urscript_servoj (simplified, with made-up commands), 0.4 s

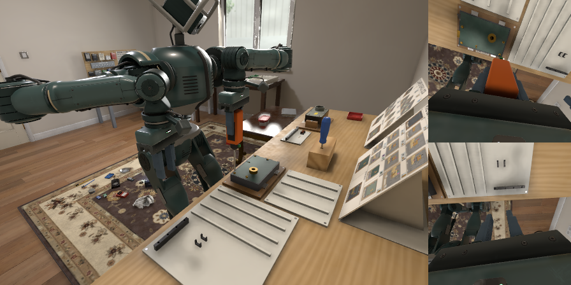R joints 98 90 -92 130 -86 95 -150, 309 -359 169, 0 0 -100, 18 -98 0, 30. L joints 97 -2 -85 93 -83 95 -80, 345 -102 204, -1 1 -100, 7 -100 -1, 42. Torso joints 381. Base. Camera 699 -649 454, -57 71 -42, 79 61 -3
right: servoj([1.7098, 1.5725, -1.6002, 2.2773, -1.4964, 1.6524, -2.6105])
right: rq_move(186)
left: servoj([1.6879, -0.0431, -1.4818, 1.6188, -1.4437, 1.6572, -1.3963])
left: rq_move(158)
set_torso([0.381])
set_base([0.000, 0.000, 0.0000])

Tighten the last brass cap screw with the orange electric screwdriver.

right: servoj([1.7087, 1.5727, -1.6013, 2.2780, -1.4983, 1.6506, -2.6103])
left: servoj([1.6918, -0.0427, -1.4801, 1.5091, -1.4497, 1.6728, -1.5331])
left: rq_move(181)
